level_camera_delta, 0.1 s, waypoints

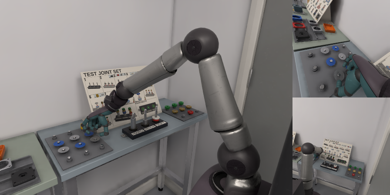R -206 411 694, -7 97 -25, -97 0 25, 29, tips 16 17 107, 16 77 108, 6 44 74, -10 40 66, -21 39 60. Base. Camera 428, 1 32 95, 100 -3 0

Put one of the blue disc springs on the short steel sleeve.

R500519500500500500499t500500500i500500500m500500500r500500500l500500500 B500500500
